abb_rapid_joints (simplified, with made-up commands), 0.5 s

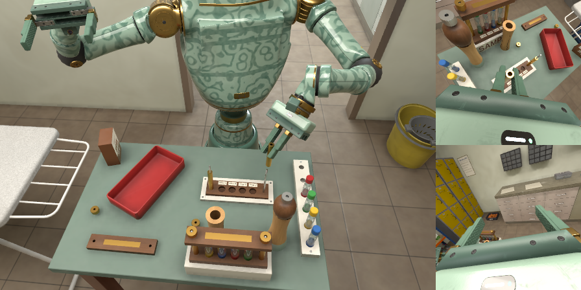R joints 17 74 44 129 -138 87 4, 415 -446 510, 99 -1 -13, -1 -100 -2, 110. L joints 71 23 -58 98 -137 83 -19, 538 -18 213, 35 -61 -72, -87 -50 1, 14. Torso joints 403. Base. Camera 1015 -212 808, -66 9 -75, 16 99 -3
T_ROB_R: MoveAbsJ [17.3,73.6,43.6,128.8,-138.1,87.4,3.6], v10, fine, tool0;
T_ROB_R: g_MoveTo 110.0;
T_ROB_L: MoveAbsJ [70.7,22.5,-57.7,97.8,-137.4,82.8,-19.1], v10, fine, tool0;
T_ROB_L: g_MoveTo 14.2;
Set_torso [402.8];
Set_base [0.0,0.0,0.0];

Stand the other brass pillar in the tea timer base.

T_ROB_R: MoveAbsJ [17.3,73.6,43.6,128.8,-138.0,87.4,3.5], v10, fine, tool0;
T_ROB_L: MoveAbsJ [69.4,22.4,-58.1,97.6,-138.1,81.5,-18.8], v30, fine, tool0;
T_ROB_L: g_MoveTo 8.2;
Set_base [0.0,-0.1,0.0];
